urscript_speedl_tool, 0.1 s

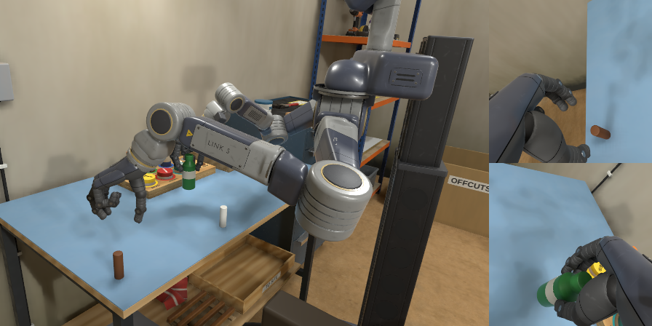R -142 366 971, 0 100 0, -100 0 -8, 32, tips 15 22 124, 24 69 126, 6 70 125, -10 42 56, -22 42 51. L -227 348 630, -1 100 0, 98 1 -18, 56, tips 15 -11 124, 24 -82 125, 7 -82 125, -10 -40 66, -21 -39 60. Base. Camera 501, 2 33 94, 100 -7 0

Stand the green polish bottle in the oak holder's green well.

speedl(in_tool([-0.126, 0.089, -0.009, -0.02, -0.03, 0.16]), a=5) # right
rq_move(208) # right
set_thumb([0.000, 0.000, 0.000]) # right
set_index([0.000, 0.000, 0.000]) # right
set_middle([0.000, 0.000, 0.000]) # right
set_ring([0.000, 0.000, 0.000]) # right
set_little([0.000, 0.000, 0.000]) # right
speedl(in_tool([0.000, 0.000, 0.000, 0.00, 0.00, 0.00]), a=5) # left
rq_move(106) # left
set_thumb([0.000, 0.000, 0.000]) # left
set_index([0.000, 0.000, 0.000]) # left
set_middle([0.000, 0.000, 0.000]) # left
set_ring([0.000, 0.000, 0.000]) # left
set_little([0.000, 0.000, 0.000]) # left
set_base([0.000, 0.000, 0.00])
